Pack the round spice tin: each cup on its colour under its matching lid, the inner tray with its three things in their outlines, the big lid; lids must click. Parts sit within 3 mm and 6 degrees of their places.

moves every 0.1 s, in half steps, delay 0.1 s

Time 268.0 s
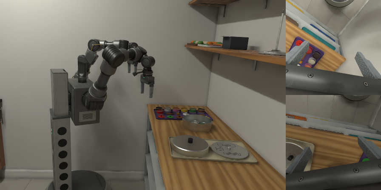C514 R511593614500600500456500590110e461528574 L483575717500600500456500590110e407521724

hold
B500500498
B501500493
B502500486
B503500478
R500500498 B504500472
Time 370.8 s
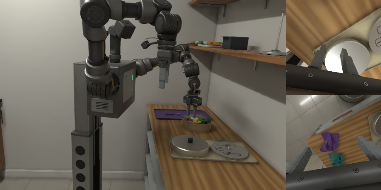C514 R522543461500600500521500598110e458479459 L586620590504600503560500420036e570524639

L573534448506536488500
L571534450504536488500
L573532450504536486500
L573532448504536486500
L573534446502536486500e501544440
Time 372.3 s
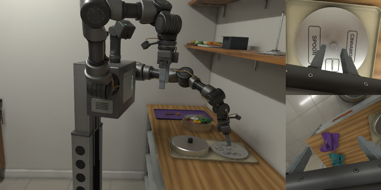C514 R522544460500600500521500598110e458479460 L635648555533594492475500403036e569561600

L500520500e498520498
Le500506502
hold
hold
hold
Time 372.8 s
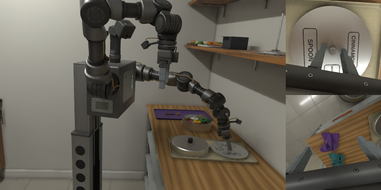C514 R522543460500600500521500598110e458479459 L635651555533594492475500403036e569564599

hold
L500500500500500500464
hold
hold
hold
hold
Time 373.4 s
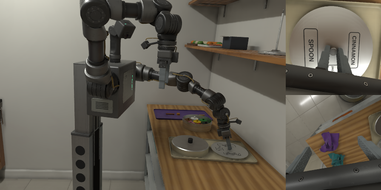C514 R522544460500600500521500598110e458479459 L635651555533594492475500403017e569564599

hold
L500484500
L500458500500496500500
L498434510500486500500
L489424528500472500500
L485428548500462500500
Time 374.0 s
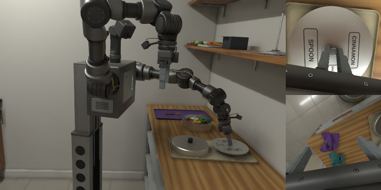C514 R522544460500600500521500598110e458479459 L635641557534594495484500401017e570556603

L481440566500458500500
L478456578500458500500
L476468583500458500500
L476478587500458500500
L474482587500458502500
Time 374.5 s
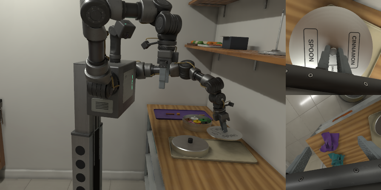C514 R522544460500600500521500598110e458479459 L630630575534594506520500402017e574546619

L474488589500458502500e507478558
L474492589500458500500e503470554
L474494589500458500500e501470552
L472496589500458502500e497466550
L474498589500460502500e495466544
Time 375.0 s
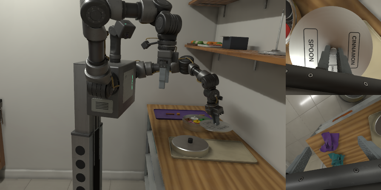C514 R522543460500600500521500598110e458479459 L623628597530594517553499415017e575540633

L474498589502460500500e495474546
L474498589502458500500e497486552
L474498587500458500500e495484550
L474500587500458500500e493482548
L474500589500458500500e493488552
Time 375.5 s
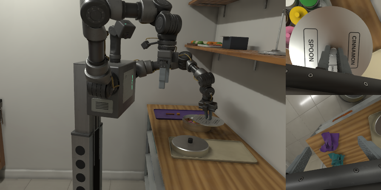C514 R522544460500600500521500598110e458479459 L617628619522594527579499439017e574535645

L474498589500458502500e493496558
L474498589500458502500e491498558
L474500587500460500500e487486550
L474504585500460500500e487490548
L478510574500464500500e491502542
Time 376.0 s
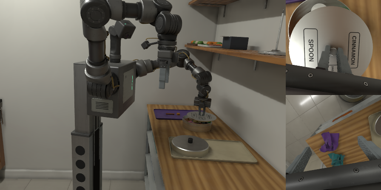C514 R522544461500600500521500598110e458479459 L611629640511594532595499470017e571532658

L483520556502470500500
L491520532502480500500
L496512512
hold
hold
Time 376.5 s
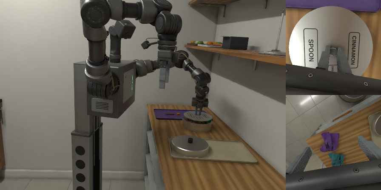C514 R522544461500600500521500598110e458479459 L609632648505594534599500485017e571535663

hold
hold
hold
L500514500
L500526498
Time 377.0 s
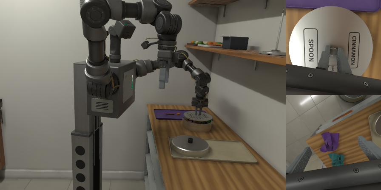C514 R522543461500600500521500598110e458479459 L609633648505594534599500485017e571536663

L498532498
L498526500
L500516500
hold
L500500500
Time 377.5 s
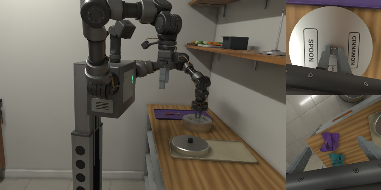C514 R522543460500600500521500598110e458479459 L609638648505594534599500485017e572539662

hold
hold
L500500500498500500519
hold
hold
hold
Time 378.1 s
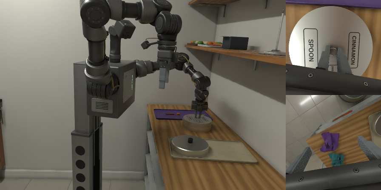C514 R522544460500600500521500598110e458479459 L608638648505594533599500485027e572539662

hold
hold
L502492506500504500500
L508476516500514500500
L513472534500524500500
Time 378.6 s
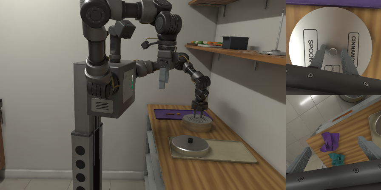C514 R522544460500600500521500598110e458479459 L609637649506594533598500481036e571538664

L521478552498532500500
L523492567498536502500
L526498571498540502500e472508571
L526500571498540500500e470524577
L526500569498538500500e468528575
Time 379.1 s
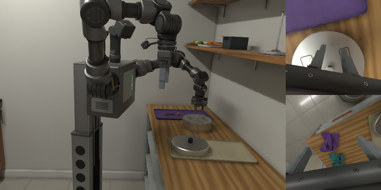C514 R522544460500600500521500598110e458479459 L615634664515595528588500452036e565538679

L526500569498538500500e466528571
L526500569498540502500e467526563
L526500569498540502500e467524557
L526502569498540502500e469522549
L526502569498540500500e471526545
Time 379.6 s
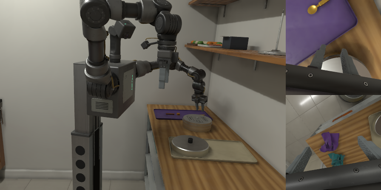C514 R522543460500600500521500598110e458479459 L622634681522595520567500426036e557544694

L526504569498540500500e475524537
L526506569498540500500
L527508567500540502500
L525514567500540502500
L525520565500538502500e500526504
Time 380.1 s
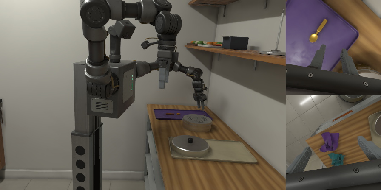C514 R522543461500600500521500598110e458479459 L628636698526596511539500408036e553549700

L525528563500538502500
L523538557500540502500
L517544544500538500500e514542484
Re500500500 L511544526500530500500e514542484
L504536512500520500500
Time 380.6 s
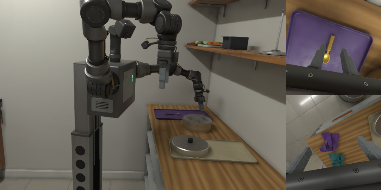C514 R522543461500600500521500598110e458478459 L633645710526597502509500400036e557558697

L502518504
L502502500500504500500
hold
hold
L498518500500500500492
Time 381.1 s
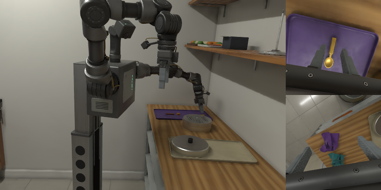C514 R522543460500600500521500598110e458479459 L633648711526597501504500400036e558560695

L496532500500502500500
L496538500
L498528500
L498518500
hold
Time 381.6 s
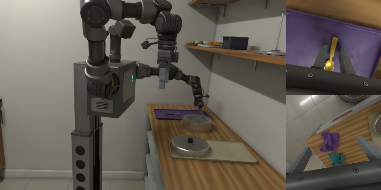C514 R522543461500600500521500598110e458479459 L632655711526597500503500400028e558564695

hold
hold
L500500500500500500495
hold
hold
L500498500500500500495
